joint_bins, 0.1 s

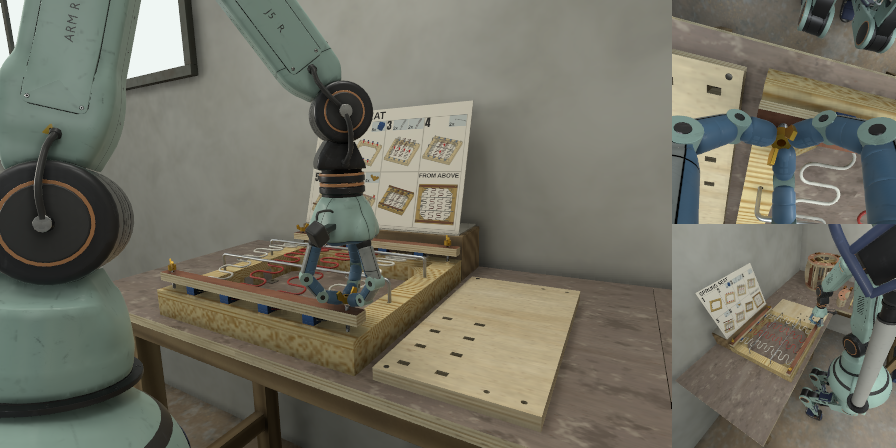R joints 38 -2 138 12 36 -121, 219 -179 73, 0 0 -100, 28 96 0, 9, tips 0 -15 131, 10 6 131, -10 6 131. Torso joints 152. Base. Camera -234 -480 283, 81 56 -18, 56 -83 -4

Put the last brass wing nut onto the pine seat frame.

127 128 128 126 126 131 0 128 128 128 128 128 128 128 128 128 128 128 128 128
